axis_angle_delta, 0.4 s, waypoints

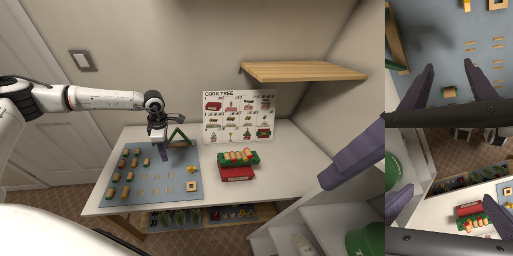R 310 -200 384, 0 0 -100, 0 100 0, 128. L 449 270 107, 0 0 -100, -91 -41 0, 57. Base. Head 20 41. Camera 149 29 570, 71 26 -66, 35 -94 0

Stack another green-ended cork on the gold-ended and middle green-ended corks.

right position: 0.0 0.0 0.0; rotation: -0.97 -0.22 0.02 0.1
left position: -3.2 10.4 -3.8; rotation: 0.85 0.53 0.08 0.4
base: 0.0 0.0 0.0
